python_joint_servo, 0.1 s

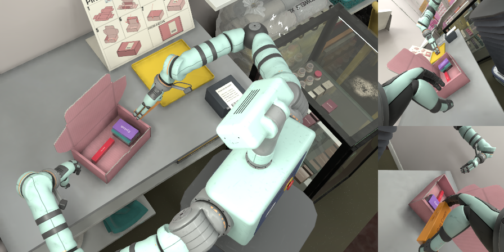R joints 66 57 -68 111 91 -53 -8, 459 -84 972, 26 -3 -97, 9 100 0, 81, tips 13 -15 100, 18 94 101, 3 92 104. L joints 34 58 -14 95 130 -101 -22, 462 281 1012, 2 -9 -100, -18 98 -9, 34, tips 13 -16 104, 18 -63 105, 4 -63 105. Torso joints 300. Base. Camera -76 549 2340, 24 -42 -87, -80 -60 7
right.servo_j([1.159, 0.997, -1.185, 1.945, 1.592, -0.926, -0.141])
right.gripper.move(0.081)
right.move_thumb(0.013, -0.015, 0.100)
right.move_index(0.018, 0.094, 0.101)
right.move_middle(0.003, 0.092, 0.104)
left.servo_j([0.601, 1.017, -0.241, 1.657, 2.278, -1.761, -0.386])
left.gripper.move(0.034)
left.move_thumb(0.013, -0.016, 0.104)
left.move_index(0.018, -0.063, 0.105)
left.move_middle(0.004, -0.063, 0.105)
torso.move(0.300)
base.move(0.000, 0.000, 0.000)

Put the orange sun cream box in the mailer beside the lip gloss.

right.servo_j([1.224, 0.813, -1.218, 1.881, 1.511, -0.963, -0.018])
right.move_thumb(0.011, -0.003, 0.104)
right.move_index(0.017, 0.081, 0.105)
right.move_middle(0.004, 0.081, 0.106)
left.servo_j([0.600, 1.018, -0.240, 1.658, 2.278, -1.760, -0.386])
left.move_index(0.017, -0.063, 0.105)
left.move_middle(0.003, -0.062, 0.106)
